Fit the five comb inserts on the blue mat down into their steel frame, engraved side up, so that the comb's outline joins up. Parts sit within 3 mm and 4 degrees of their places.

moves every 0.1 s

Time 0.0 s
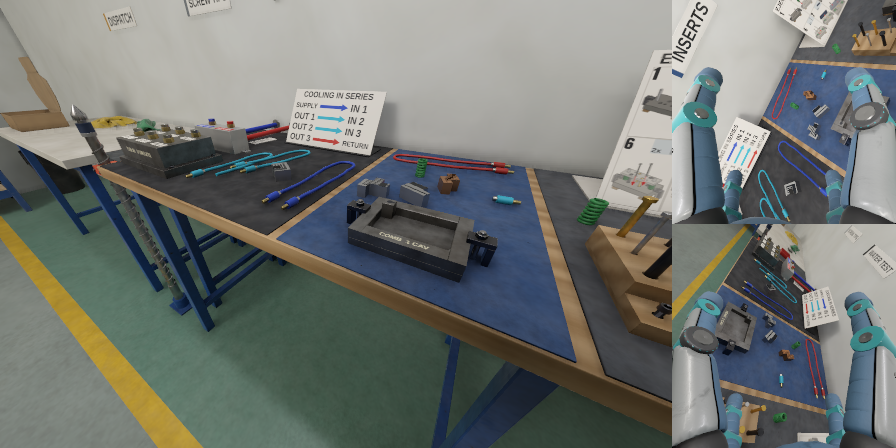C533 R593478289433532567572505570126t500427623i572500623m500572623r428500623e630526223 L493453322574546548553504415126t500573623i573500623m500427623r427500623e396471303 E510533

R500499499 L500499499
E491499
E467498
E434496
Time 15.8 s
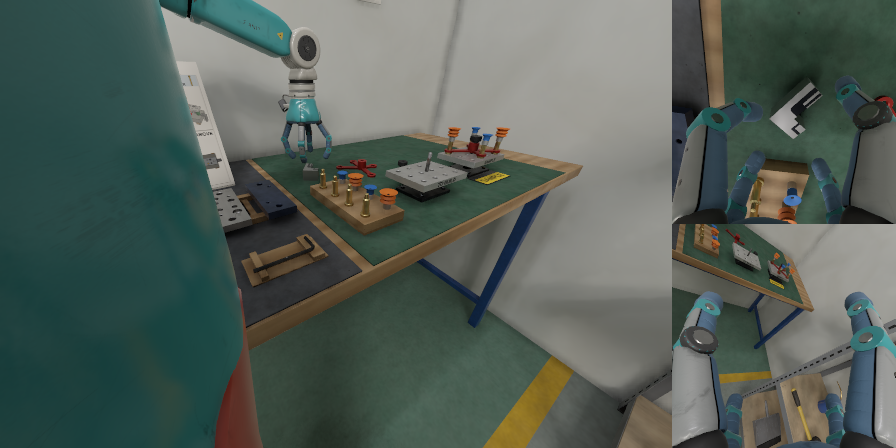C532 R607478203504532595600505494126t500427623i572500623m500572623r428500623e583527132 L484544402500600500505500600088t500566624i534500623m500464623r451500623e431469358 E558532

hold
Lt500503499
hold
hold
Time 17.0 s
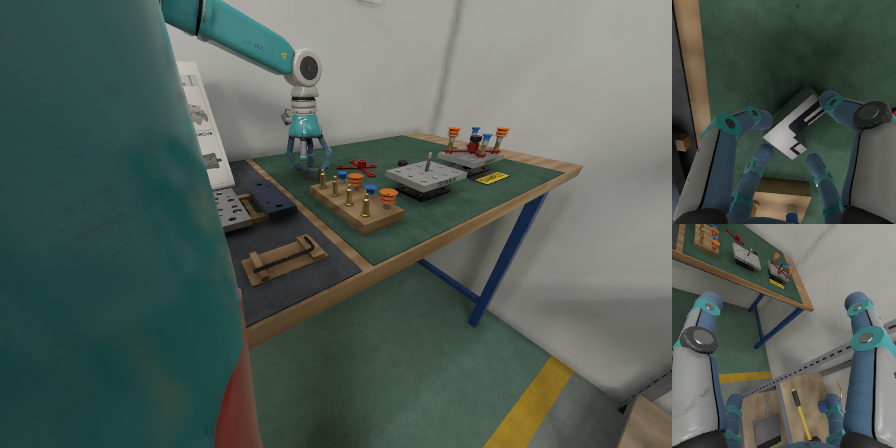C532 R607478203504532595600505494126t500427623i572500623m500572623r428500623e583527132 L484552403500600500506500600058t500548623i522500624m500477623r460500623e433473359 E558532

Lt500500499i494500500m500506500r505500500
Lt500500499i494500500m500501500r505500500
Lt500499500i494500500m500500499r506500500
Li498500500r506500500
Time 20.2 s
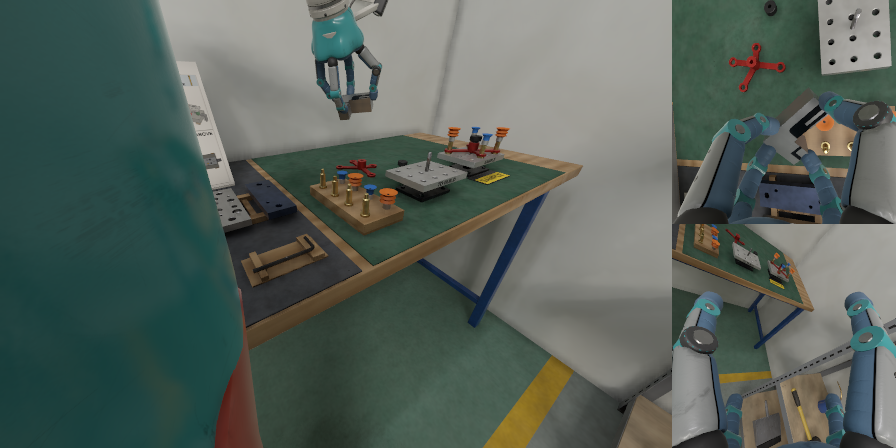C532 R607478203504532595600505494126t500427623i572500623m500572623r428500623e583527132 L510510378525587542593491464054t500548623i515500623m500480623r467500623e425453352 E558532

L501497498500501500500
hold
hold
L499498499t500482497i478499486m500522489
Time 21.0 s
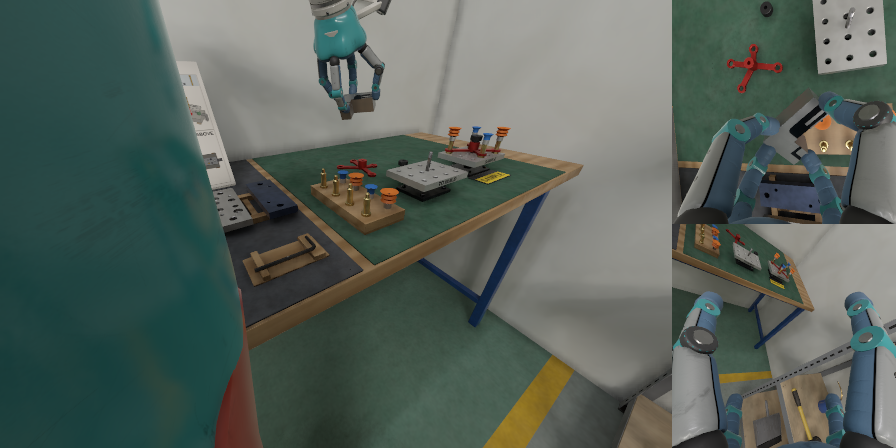C532 R607478203504532594600505494126t500427623i572500623m500572623r428500623e582527131 L510510378525587542593491463054t500547623i515500623m500480623r467500623e425453352 E558532

B480500513
B473500516
B466500520
L498497499 B459501524
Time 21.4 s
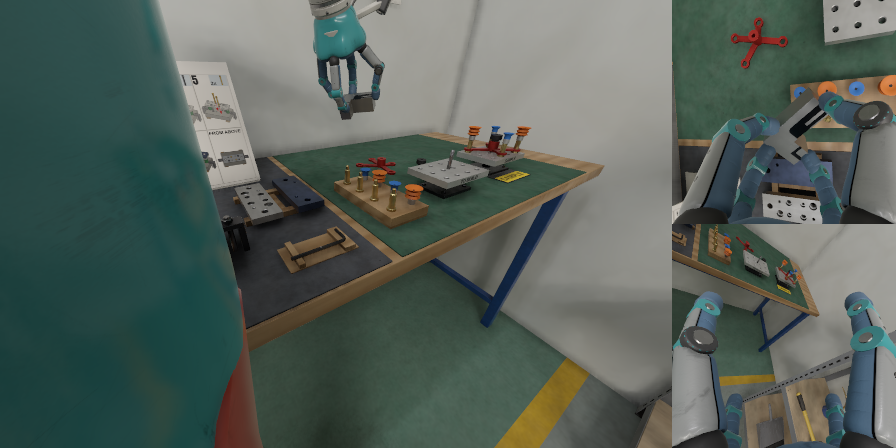C532 R607478203504532594600505494126t500427623i572500623m500572623r428500623e582527131 L510510378525587542593491463054t500547623i515500623m500480623r467500623e424453351 E558532

R498498499 B454501527
B449501533
L498498499 B444501538
B440501542
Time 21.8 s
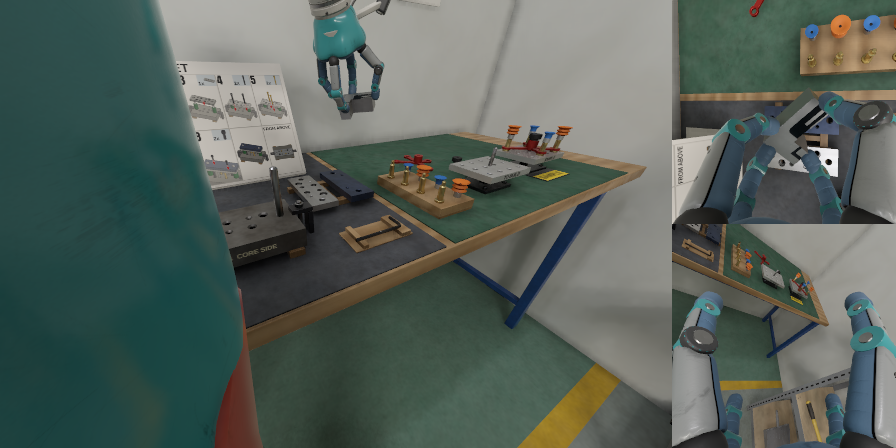C532 R607478203504532594600505494126t500427623i572500623m500572623r428500623e583527132 L510510378525587542593491463054t500547623i515500623m500480623r467500623e425453351 E558532

B436500548
R499499500 B432500551
Li478499487r523499492 B432500553
Li478499487r523499492 B430500557
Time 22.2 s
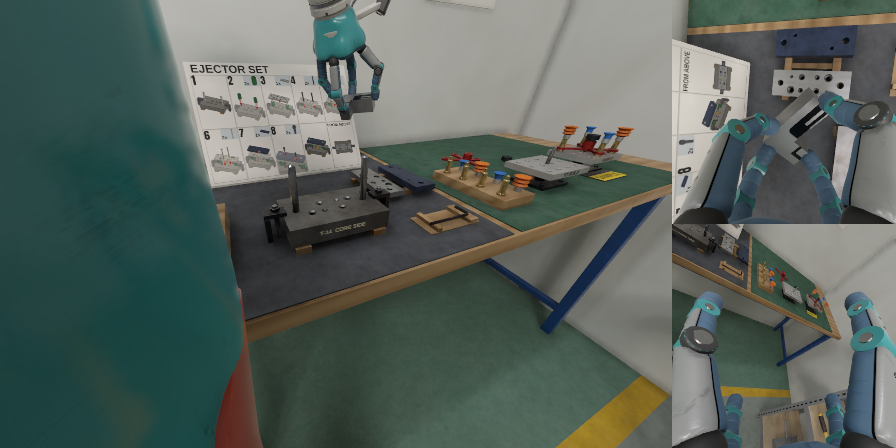C532 R607478203504532595600505494126t500427623i572500623m500572623r428500623e583527132 L510510378525587542593491463054t500547623i515500623m500480623r467500623e425453352 E558532

L500498500i478499487m500522490r523499492 B428499559
Li478499487r523499492 B429499558
Li478499487r523499492 B430498559
L500498500i478499487m500522489r523499492 B432498558
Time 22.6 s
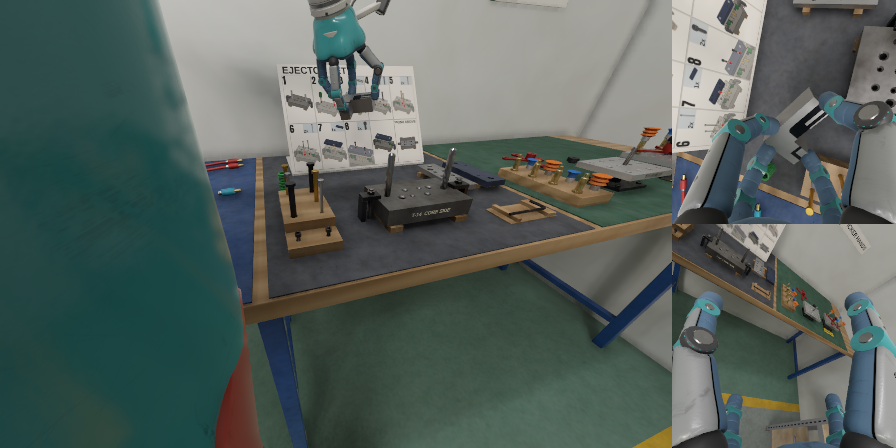C532 R607478203504532595600505494126t500427623i572500623m500572623r428500623e583527132 L510510378525587542593491463054t500547623i515500623m500480624r467500623e425453352 E558532

Li478499487r523499492 B434498555
Li478499487r523499492 B436498553
Li478499487r523499492 B439498551
Li478499487r523498492 B443498549
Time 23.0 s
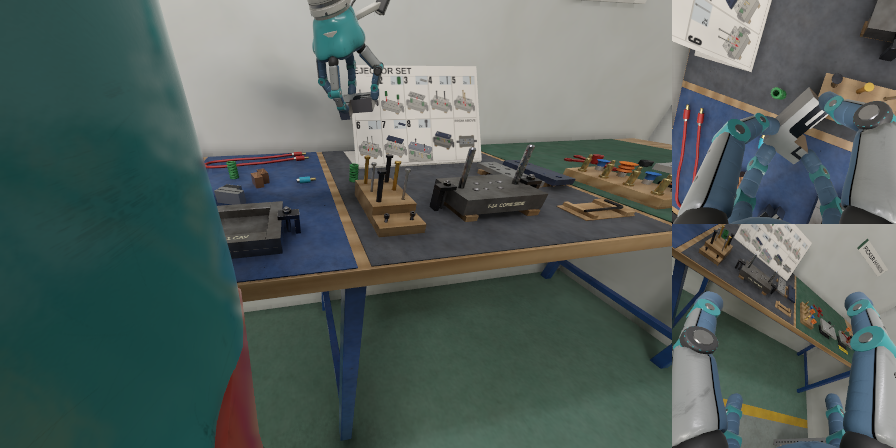C532 R607478203504532595600505494126t500427623i572500623m500572623r428500623e581527131 L510510378525587542593491463054t500547623i515500623m500480624r467500623e421453349 E558532

Li478499487r523498492 B449498546
Li478498487r523498492 B454498543
R500499499 L501498499i478498487r523498492 B460498538
Li478498487r523498492 B465498535
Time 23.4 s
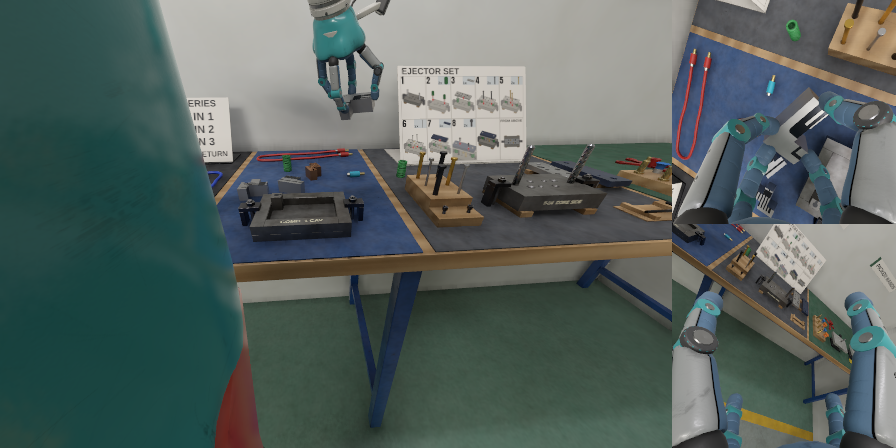C532 R607478203504532595600505494126t500427623i572500623m500572623r428500623e583527132 L510510378525587542593491463054t500547623i515500623m500480624r467500623e425453352 E558532

Li478498487r523498492 B472499531
Li478498487r523498492 B479499526
Li478498487r523498492 B486499522
Li478498487r523498492 B492499515
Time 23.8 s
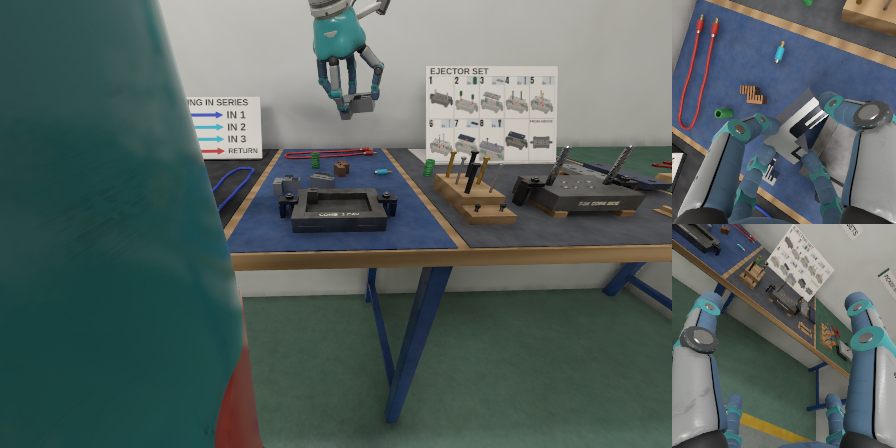C532 R607478203505532595600505494126t500427623i572500623m500572623r428500623e583527132 L510510378525587542593491463054t500547623i515500623m500480624r467500623e425453352 E558532

R501499499 L501498500i478498487r523498492
Li478498487r523498492
L500497499i478498487r523498492
Li478498487r523498492
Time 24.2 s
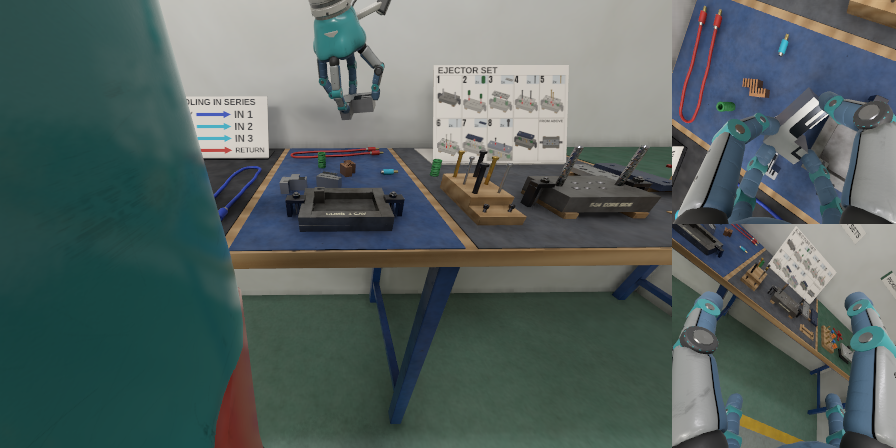C532 R607478203504532594600505494126t500427623i572500623m500572623r428500623e583527132 L510510378525587542593491463054t500547623i515500623m500480624r467500623e425453352 E558532

Li478498487r523498492
Li478498487r523498492
Li478498487r523498492
Li478498487r523498492
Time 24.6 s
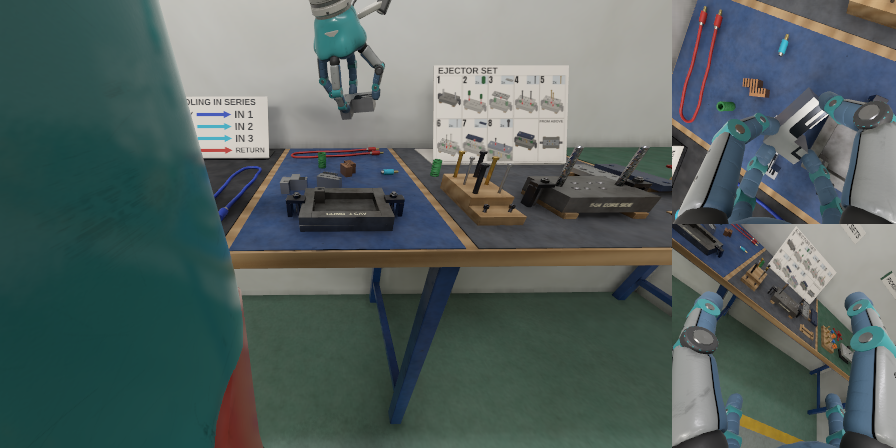C532 R607478203504532594600505494126t500427623i572500623m500572623r428500623e583527132 L510510378525587542593491463054t500547623i515500623m500480624r467500623e425453352 E558532

Li478498487r523498492
Li478498487r523498492
L502499496500502501500i478498487r523498492
L505501491501506503500i478498487r523498492
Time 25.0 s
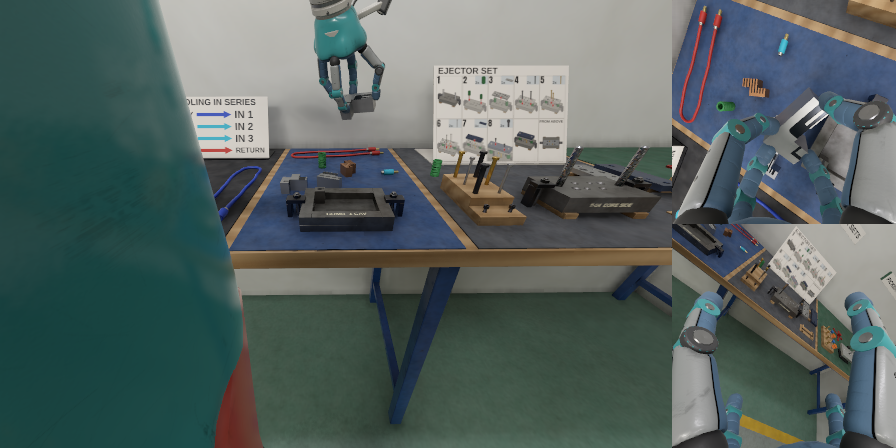C532 R607478203504532595600505494126t500427623i572500623m500572623r428500623e583527132 L510510377525587542592492462054t500547623i515500623m500480624r467500623e425454352 E558532

L509505485500513507500i478498487r523498492
L513509480498521512500i479498487r523498492
L514512478496527515500i479498487r523498492
L513514480494530516500i479498487r523498492
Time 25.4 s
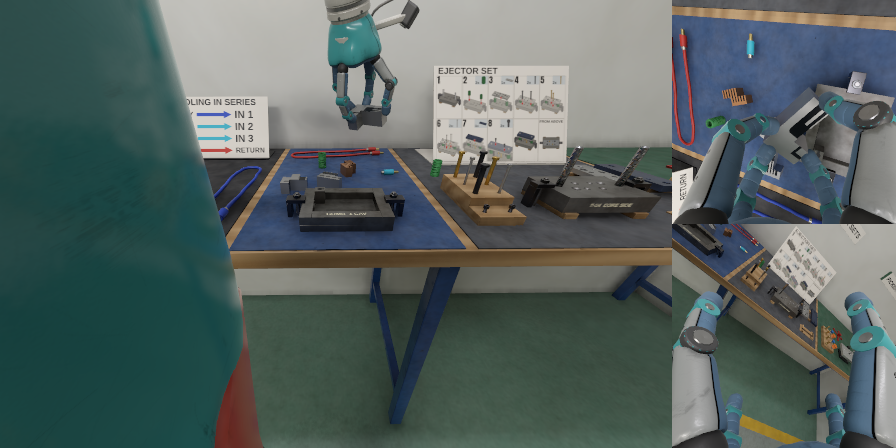C532 R607478203504532594600505494126t500427623i572500623m500572623r428500623e583527132 L515514369521592533578505437054t500547623i515500623m500480624r467500623e432462357 E558532

L511517483492532515500i479498487r523498492
L510519485491534514500i479498487r523498492
L508522488491534513500i479498488r523498492
L507525490491534511500i479498488r523497492
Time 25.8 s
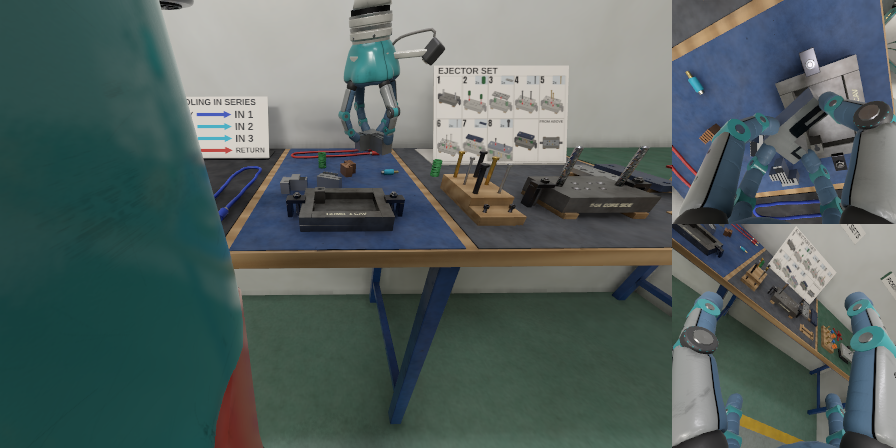C532 R607478203504532595600505494126t500427623i572500623m500572623r428500623e583527132 L520524362510599512536507407054t500547623i515500623m500480624r467500623e442471361 E558532

L505528492493530508500i479498488r523497492
L503530494495524506500i478498487r523497492
L501523497497515503500i478497487r523497492
L500513499i478497487r523497492
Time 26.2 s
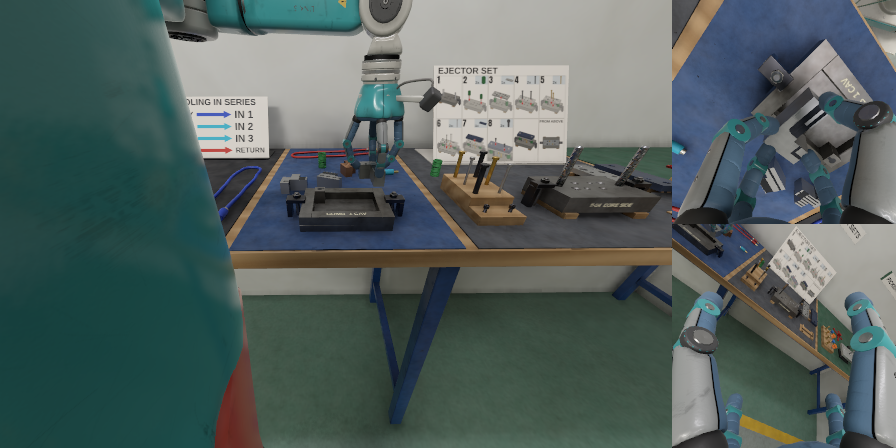C532 R607478203504532594600505494126t500427623i572500623m500572623r428500623e583527132 L521537360503600501500501400054t500547623i515500623m500480624r467500623e448479362 E558532

L499505499i478497487r523497492
Li478497487r523497492
Li478497487r523497492
Li479497487r523497492
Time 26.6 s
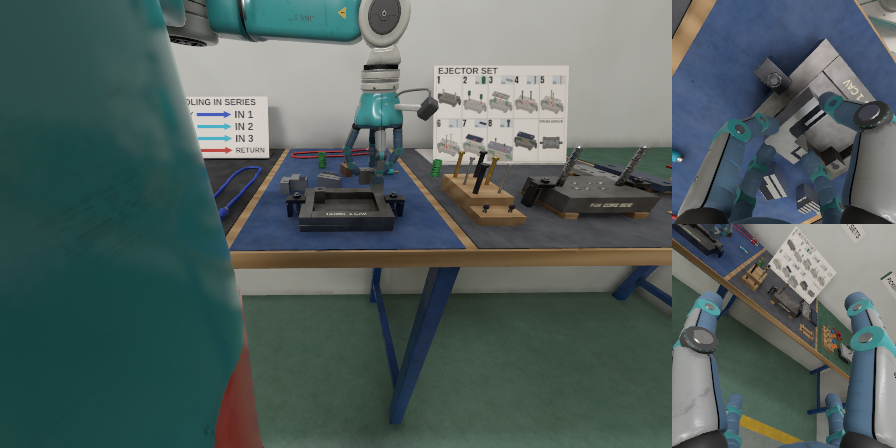C532 R607478203504532595600505494126t500427623i572500623m500572623r428500623e583527132 L521539360503600501500501400054t500547623i515500623m500480624r467500623e448480362 E558532

Li479497487r523497492
L499497500i479497487r523497492
L497498500501500501500i479497487r523497492
L496500500i479497487r523497492
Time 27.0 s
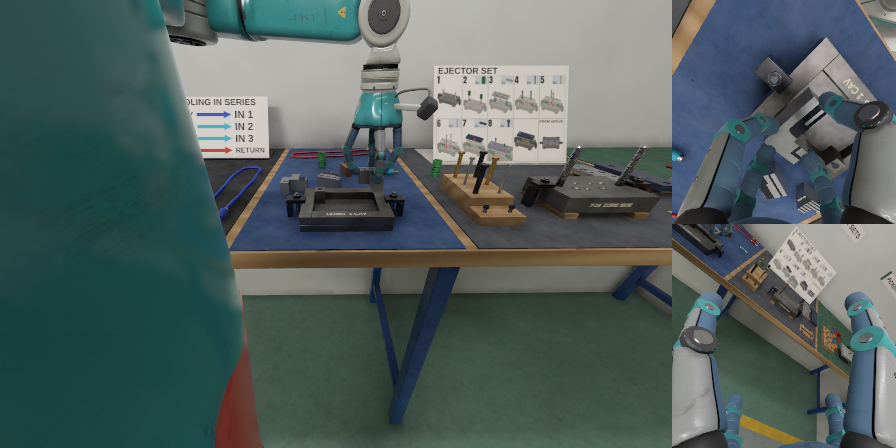C532 R607478203504532595600505494126t500427623i572500623m500572623r428500623e583527132 L521539360502600501500501400054t500547623i515500623m500480624r467500623e448480362 E558532

L496501500501500501500i479497488r523497492
L497502500i479497488r523497492
L498503499i479497488r523497492
L499503499i479497487r523497492
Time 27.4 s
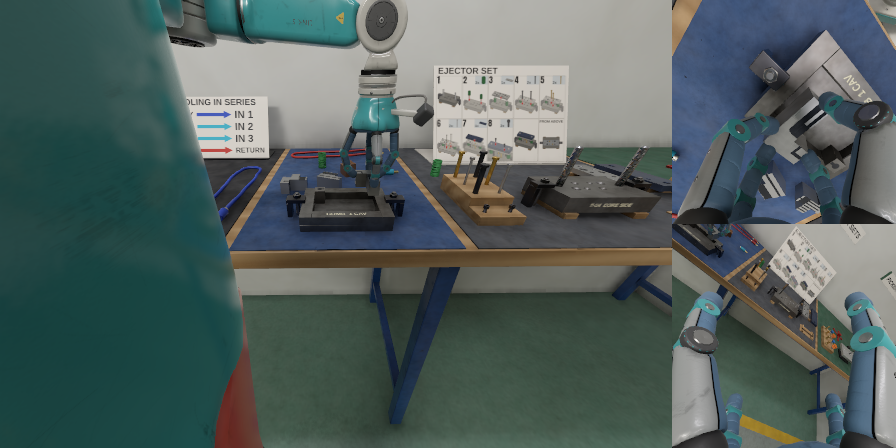C532 R607478203504532595600505494126t500427623i572500623m500572623r428500623e583527132 L520541360501600502500502400054t500547623i515500623m500480624r467500623e447480362 E558532

L500503499i479497487r523497492
L500503499i479497488r523497492
L499503500i479497488r523497492
L499502500i479497488r523497492
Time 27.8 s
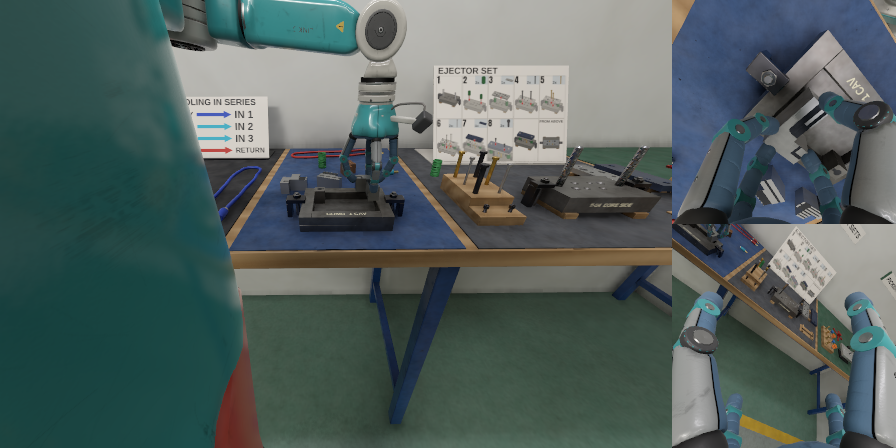C532 R607478203504532595600505494126t500427623i572500623m500572623r428500623e583527132 L520543360501600502500502400054t500547623i515500623m500480624r467500623e447481362 E558532

L500502499i479497488r523497492
L500503499i479497488r522497492
L499503499i479497488r522497492
L499503500i479497488r522497492
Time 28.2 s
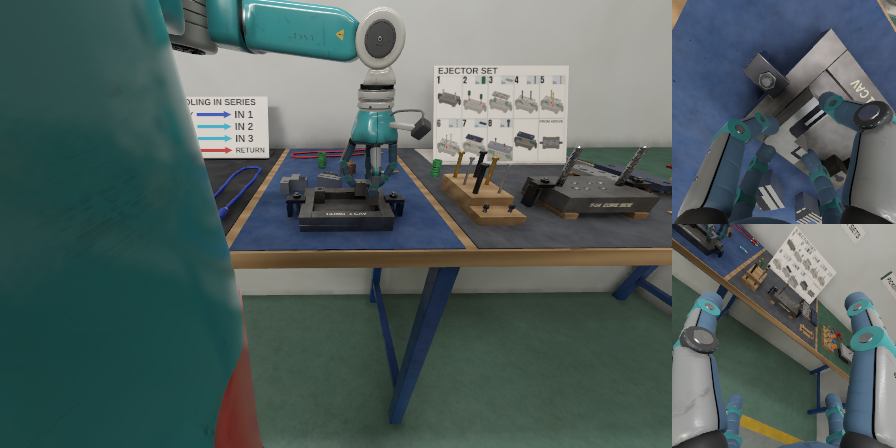C532 R607478203504532595600505494126t500427623i572500623m500572623r428500623e583527132 L520546360501600502500502400054t500547623i515500623m500480624r467500623e448483362 E558532

L500502500i479497488r523497492
L500503500i479497488r522497492
L500503500i479497488r522497492
L500503500i479497488r523497492
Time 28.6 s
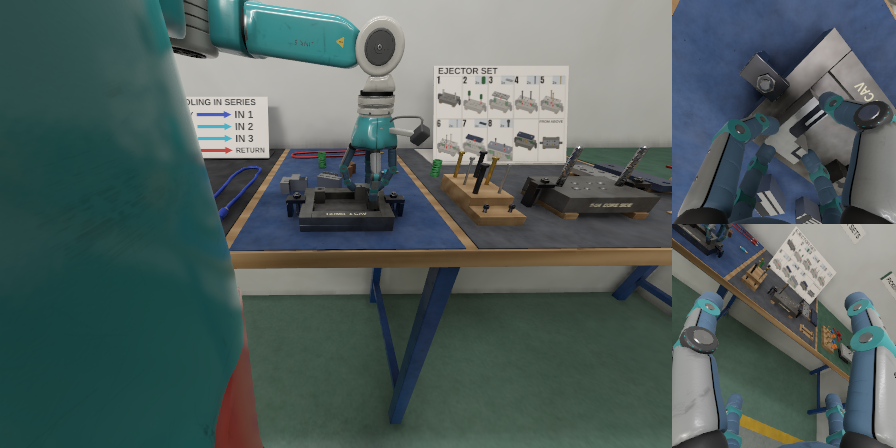C532 R607478203504532595600505494126t500427623i572500623m500572623r428500623e583527132 L520548360501600502500502400054t500548623i515500623m500480624r467500623e448484362 E558532

L500503500i479497488r523497492
L500502500i479497488r523497492
Li479497488r523497492
Li479497488m501522489r522497492
